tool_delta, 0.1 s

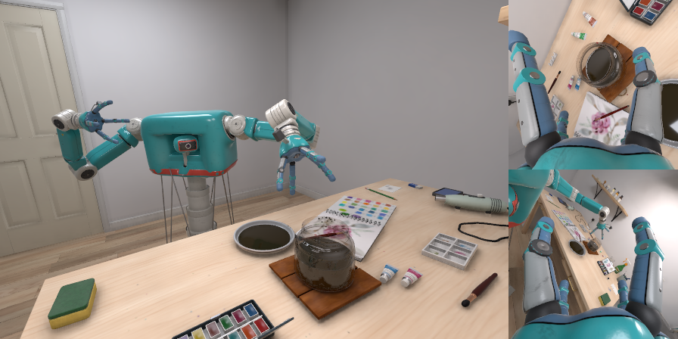R -532 26 902, 97 7 -22, -22 3 -97, 126, tips 0 -73 123, 72 0 123, 0 72 123, -72 0 123. L 123 181 563, 22 76 -61, -95 3 -31, 126, tips 0 73 123, 95 0 110, 0 -73 123, -96 0 109. Camera 401, -1 25 97, 100 4 0

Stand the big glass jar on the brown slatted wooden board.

R500500500 L501500490500500500500t500500500i502500498m500500500r500500500
